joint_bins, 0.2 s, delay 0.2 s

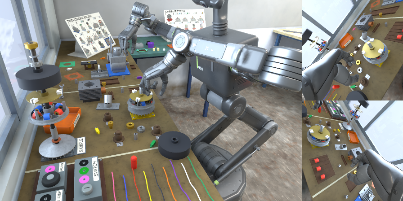R joints 119 83 -74 130 -82 80 -154, 390 -282 207, 0 0 -100, 91 42 0, 11, tips 15 28 124, 15 65 125, 6 43 74, -10 40 66, -21 39 59. L joints 131 49 -101 127 86 -61 47, 433 95 163, 0 1 -100, -81 59 1, 35, tips 15 -22 124, 24 -71 126, 7 -72 126, -10 -40 66, -21 -39 59. Torso joints 163. Base. Camera 779 758 555, -39 -78 -50, -90 44 1

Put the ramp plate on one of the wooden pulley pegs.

128 128 128 128 128 128 128 29 128 128 128 128 128 128 128 128 128 128 128 128 128 128 128 125 102 131 115 125 129 139 92 128 128 128 128 128 128 128 128 128 128 128 128 128 128 128 128 128 128 128
